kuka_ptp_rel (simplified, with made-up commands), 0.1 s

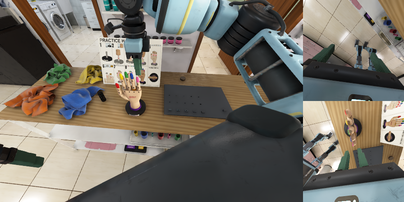R joints 130 28 -85 89 102 -101 0, 523 -128 1077, -1 0 -100, 89 -45 0, 25. L joints 125 66 -78 139 -72 101 -105, 327 264 1032, 0 0 -100, 0 -100 0, 110. Torso joints 412. Base. Head -24 51. Camera 180 -30 1313, 57 -26 -78, -41 -91 0

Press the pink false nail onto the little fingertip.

R: PTP_REL {A1 0.18, A2 3.41, A3 0.40, A4 2.85, A5 0.45, A6 -0.68, A7 -0.41}
R: GRIP(42.6)
L: PTP_REL {A1 -0.28, A2 0.14, A3 -0.17, A4 0.02, A5 -0.28, A6 -0.16, A7 -0.18}
SET_torso({t1 1.2})
